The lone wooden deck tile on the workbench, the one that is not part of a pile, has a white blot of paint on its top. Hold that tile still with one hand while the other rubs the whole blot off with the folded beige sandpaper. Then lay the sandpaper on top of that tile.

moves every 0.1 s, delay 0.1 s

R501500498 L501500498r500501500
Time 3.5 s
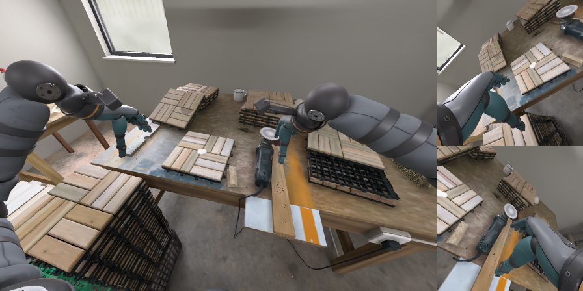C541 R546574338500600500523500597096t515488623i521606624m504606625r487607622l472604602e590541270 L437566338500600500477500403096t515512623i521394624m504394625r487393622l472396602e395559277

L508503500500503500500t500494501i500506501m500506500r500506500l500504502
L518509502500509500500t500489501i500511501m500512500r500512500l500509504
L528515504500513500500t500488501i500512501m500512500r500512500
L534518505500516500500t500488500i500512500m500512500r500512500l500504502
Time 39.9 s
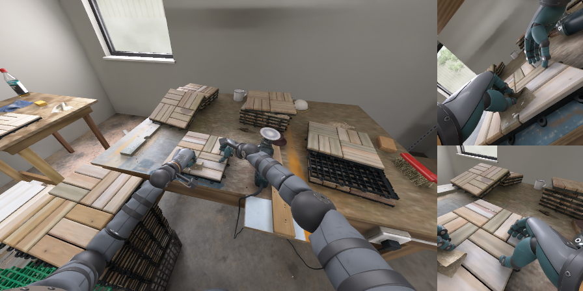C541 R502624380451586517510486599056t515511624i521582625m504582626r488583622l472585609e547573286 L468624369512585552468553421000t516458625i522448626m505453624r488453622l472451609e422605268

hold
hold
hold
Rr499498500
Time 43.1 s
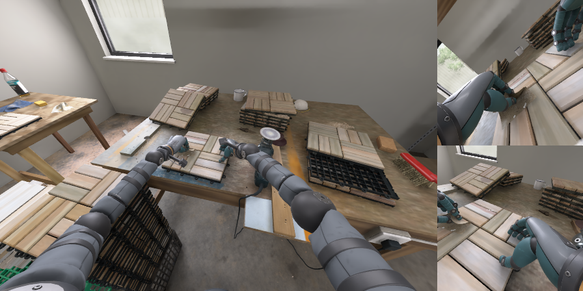C541 R502624380451586517510486599056t515511624i521582625m504582626r487582622l472585609e547573286 L457624391512585552468553421000t516458625i522448626m505453624r488453622l472451609e421594285

hold
Rr499503501
Rr499504501
hold
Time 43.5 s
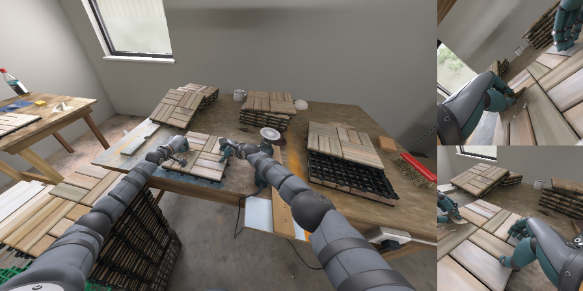C541 R502624380451586517510486599056t515511624i521582625m504582626r487582622l472585609e547573287 L457624391512585552468553421000t516458625i522448626m505453624r488453622l472451609e421594285

hold
Rt498501500
Rr499504500
hold
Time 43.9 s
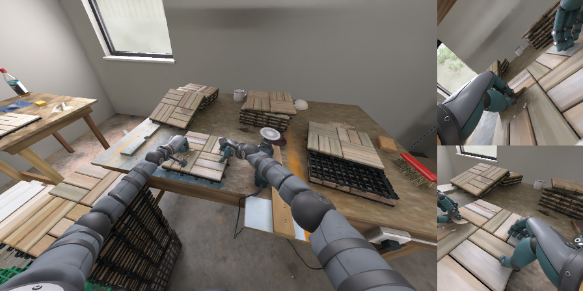C541 R502624380451586517510486599056t515511624i521582625m504582626r487582622l472585609e547573287 L457624391512585552468553421000t516458625i522448626m505453624r488453622l472451609e421594285

hold
hold
hold
hold
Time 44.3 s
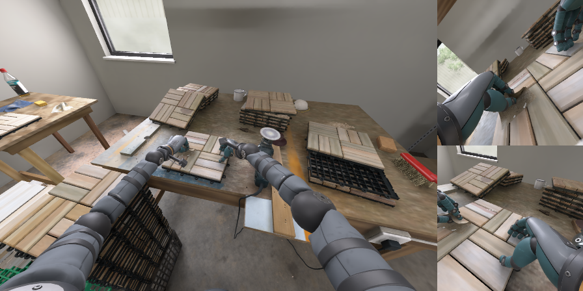C541 R502624380451586516510487599055t515512624i521582625m504582626r487584621l472585609e547573286 L457624391512585552468553421000t516458625i522448626m505453624r488453622l472451609e421594285

Rr500501501
hold
hold
hold
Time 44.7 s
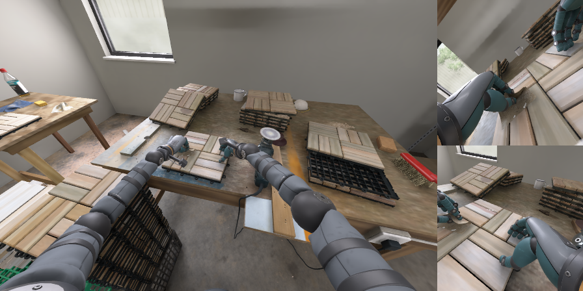C541 R502624380451586516510487599055t515512624i521582625m504582626r488584622l472585609e547573286 L457624391512585552468553421000t516458625i522448626m505453624r488453622l472451609e421594285

Rr499501500
Rr499500500
hold
hold
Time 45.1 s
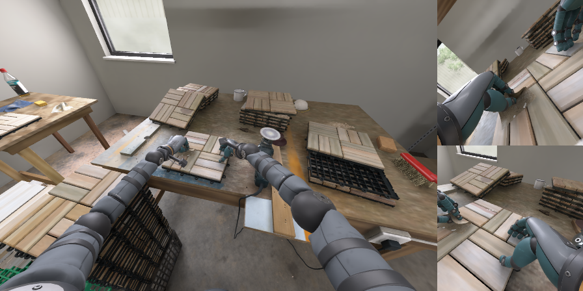C541 R502624380451586516510487599055t515512624i521582625m504582626r488584622l472585609e547573286 L457624391512585552468553421000t516458625i522448626m505453624r488453622l472451609e421594285

hold
Rr499499500
hold
Rt499500500
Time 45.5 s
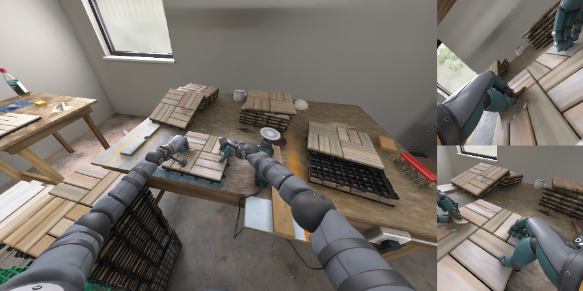C541 R502624380451586516510487599055t515512624i521582625m504582626r487584621l472585609e547573286 L457624391512585552468553421000t516458625i522448626m505453624r488453622l472451609e421594285

Rt499500500
Rt499500501r499498500
Lt504463479
L500498498t503475487i498514493m499500499r499492501l498493501
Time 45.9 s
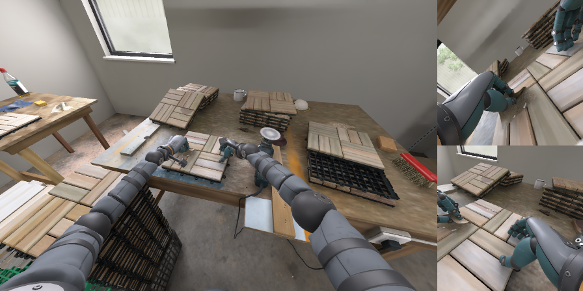C541 R502624380451586516510487599055t515512625i521582625m504582626r487584621l472585609e547573286 L457624391512585552468553421000t516458625i522448626m505453624r488453622l472451609e421594285

Rt499499500 L500497498t500504498i500491500m498481502r499480502l498479502
Rr500498501 L501497497t499527500i499474500m499469502r499465501l499471501
L501496497t500534500i499471499r500476499l502473499
L501496498t500526501i499478499m500485500r502489498
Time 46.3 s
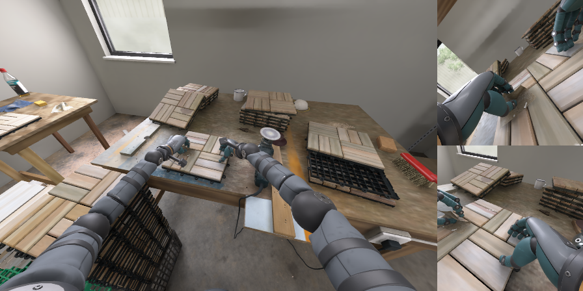C541 R502624380451586516510487599055t515512625i521582625m504582626r487583622l472585609e547573286 L457623391512585552468553421025t515470624i521431626m504429626r486425624l470426611e420594284

Rr500498500 L500499497t500519500i500491499m500492500r501495498l502493498
L500500497t500515500i500498500
L501501497t499514500
Rt498499499 L501501497t499513500l500499500
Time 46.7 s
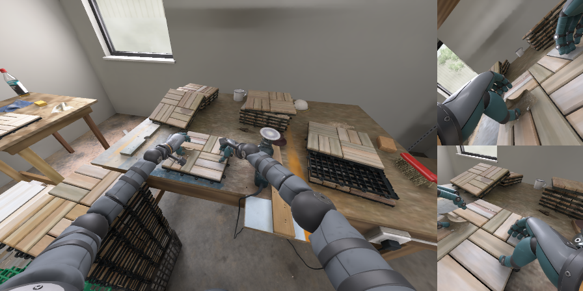C541 R502624380451586517510487599056t516511625i521582625m504582626r488583622l472585609e547573286 L456621391512584552469553421054t515487624i521417625m504418626r487417621l472415609e420594284

L500501497
L500500497t500510500
L500499496
R500497495 L500493497
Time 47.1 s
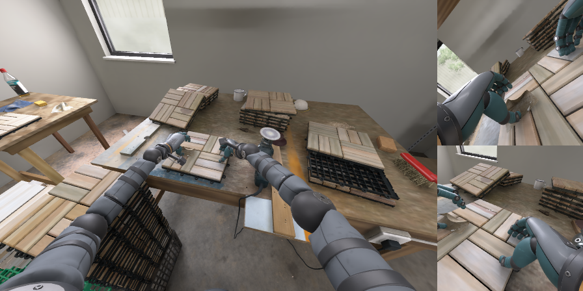C541 R502624380451586517510486599056t515511624i521582625m504582626r488583621l472585609e546573286 L456620390512585552469553421059t515492624i521417625m504418626r487417621l472414609e419593284

R500487494 L500485498
R501475495e516487503 L501474498t500498500
R503466494t501500500r500501500 L501466495t500493500
R506462489 L499462489t500492500
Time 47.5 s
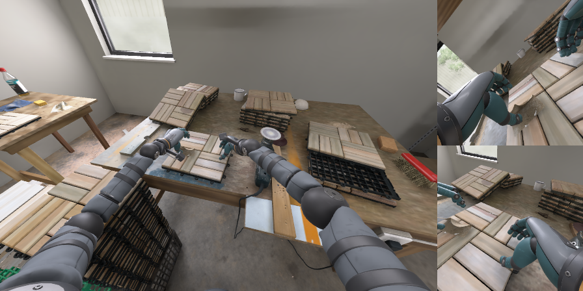C541 R502617379451586516510487599056t514511624i521582625m504582626r487581622l472585609e552570286 L456612389512585551468552421064t515496624i521417625m504418626r487417621l472414609e418592283

R508460485 L497460484
R511462482r500501500 L497463480
R512466481 L497467479
R512472482 L497473481
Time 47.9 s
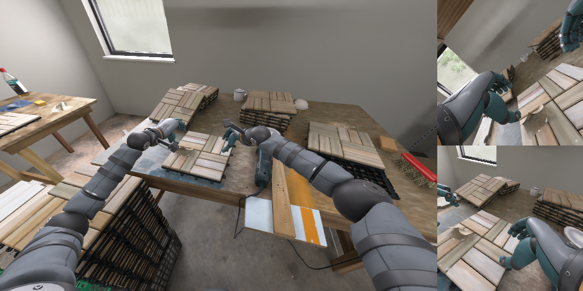C541 R506600373451586516510487599056t515511624i521582625m504582626r487583622l472585609e564562285 L455595382512585552468553421058t515490624i521417625m504417626r487417621l472414609e412587282

R509478485 L497478484
R505487491 L498487490
R502495496
L501500498
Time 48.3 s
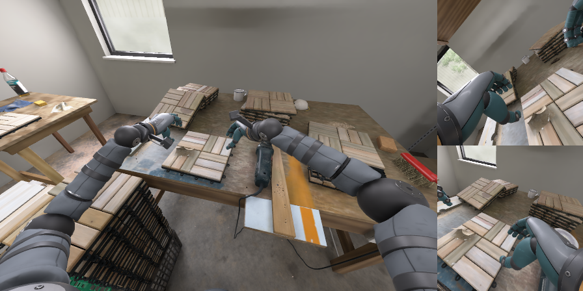C541 R509592369451586516510487599056t515511624i521582625m504582626r487583622l472585609e572558283 L453587377512585552469553421058t515490624i521417625m504417626r487417621l472414609e407584280

hold
L501499498
hold
R501500497
